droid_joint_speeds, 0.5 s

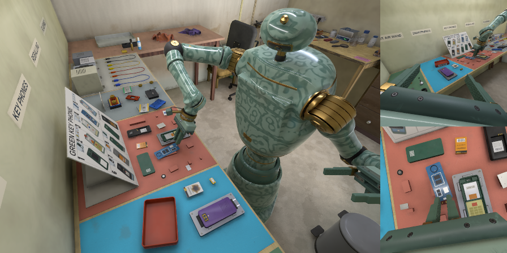R joints 114 29 -115 121 -139 84 76, 488 -103 49, 41 -1 -91, -3 -100 0, 16. L joints -31 10 88 136 -74 97 -105, 218 403 209, 86 -51 -7, -49 -77 -40, 110. Torso joints 263. Base. Camera 719 467 675, -35 -66 -66, -89 46 0

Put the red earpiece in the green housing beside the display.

[0.02, 0.35, -0.13, -0.13, 0.08, -0.28, -0.32, 0.88, 0.00, 0.00, 0.00, 0.00, 0.00, 0.00, 0.00, 0.00, -0.001, 0.000, 0.000, 0.000]
